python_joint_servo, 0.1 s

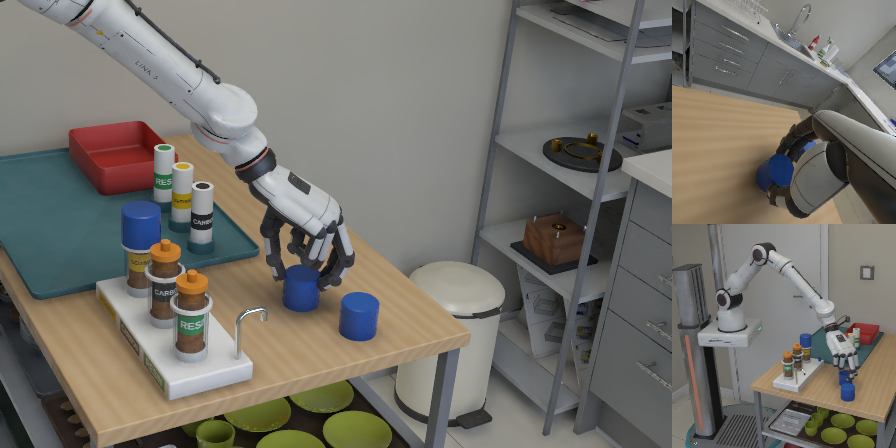R joints 22 41 91 -58 27 68, 709 -312 60, 0 0 -100, 60 -80 0, 49, tips 21 31 176, 34 102 178, 9 102 178, -14 61 79, -31 59 72. Torso joints 556. Base. Camera -385 -1318 915, 67 58 -46, 68 -73 8
arm.servo_j([0.379, 0.714, 1.591, -1.015, 0.472, 1.184])
arm.gripper.move(0.049)
arm.move_thumb(0.021, 0.031, 0.176)
arm.move_index(0.034, 0.102, 0.178)
arm.move_middle(0.009, 0.102, 0.178)
arm.move_ring(-0.014, 0.061, 0.079)
arm.move_little(-0.031, 0.059, 0.072)
torso.move(0.556)
base.move(0.000, 0.000, 0.000)

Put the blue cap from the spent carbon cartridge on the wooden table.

arm.servo_j([0.376, 0.717, 1.595, -1.048, 0.472, 1.218])
arm.gripper.move(0.034)
arm.move_thumb(0.023, 0.066, 0.166)
arm.move_index(0.032, 0.084, 0.174)
arm.move_middle(0.008, 0.084, 0.172)
arm.move_ring(-0.015, 0.062, 0.079)
arm.move_little(-0.030, 0.059, 0.073)
